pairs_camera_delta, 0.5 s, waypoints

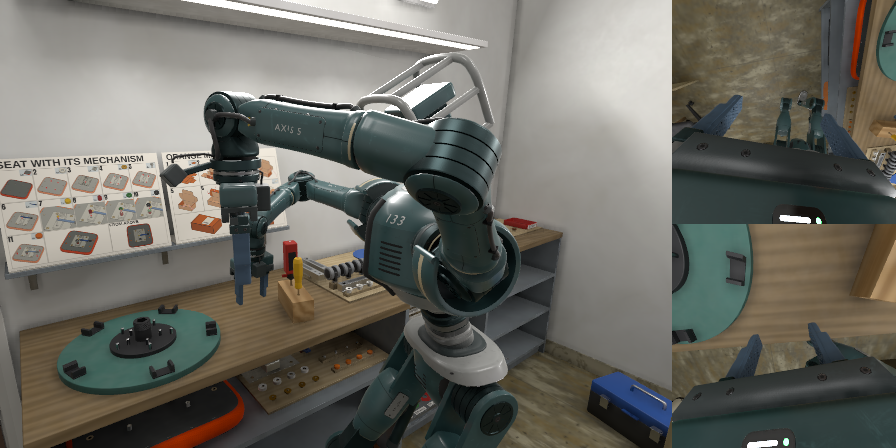R -235 200 1144, -9 94 34, 72 -18 68, 66. L -141 55 609, -1 97 25, -25 -24 94, 110. Base. Camera 1408, 1 -97 -25

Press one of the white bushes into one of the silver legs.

R: position x=+1 y=-1 z=+0 rotation rx=-0.1 ry=+0.0 rz=+0.1 | L: position x=+1 y=-1 z=+1 rotation rx=-0.1 ry=+0.0 rz=+0.1 | base forward=-134 left=-54 turn_left=+0.2
